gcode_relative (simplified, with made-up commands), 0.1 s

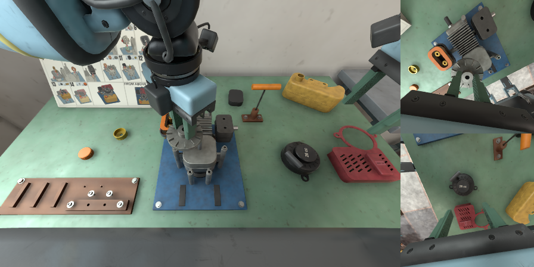R 413 -320 187, 0 0 -100, 100 3 0, 68. L 395 33 163, -1 0 -100, -72 -69 0, 26. Base. Head 0 54. Camera 212 0 398, 58 0 -81, 0 -100 0

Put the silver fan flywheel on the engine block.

T2 G91 G1 X-1.5 Y-8.0 Z-2.1 A-0.2 B0.0 C-1.4 S0.0
